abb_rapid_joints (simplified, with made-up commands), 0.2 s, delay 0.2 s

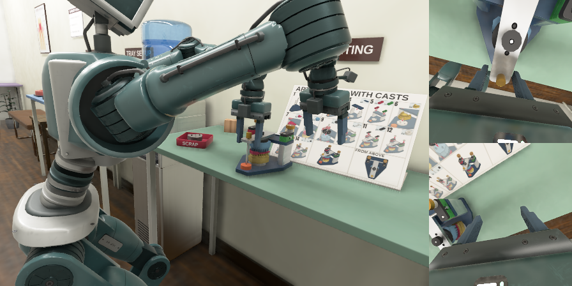R joints 124 43 -117 93 -77 72 -144, 548 -224 156, 31 6 -95, 16 -99 -1, 84. L joints 115 3 -106 86 -63 78 -79, 418 -59 105, 0 0 -100, 41 -91 0, 53. Torso joints 303. Base. Camera -4 -703 313, 41 87 -28, 91 -42 4
T_ROB_R: MoveAbsJ [123.7,43.2,-116.7,93.0,-76.7,71.6,-143.5], v10, fine, tool0;
T_ROB_R: g_MoveTo 84.0;
T_ROB_L: MoveAbsJ [115.5,2.8,-106.4,86.1,-62.9,78.1,-78.9], v10, fine, tool0;
T_ROB_L: g_MoveTo 52.7;
Set_torso [302.7];
Set_base [0.0,0.0,0.0];

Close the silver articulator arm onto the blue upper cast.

T_ROB_L: MoveAbsJ [115.8,2.8,-106.0,85.8,-62.5,78.7,-79.1], v10, fine, tool0;
T_ROB_L: g_MoveTo 62.3;
Set_base [-0.3,0.1,0.0];
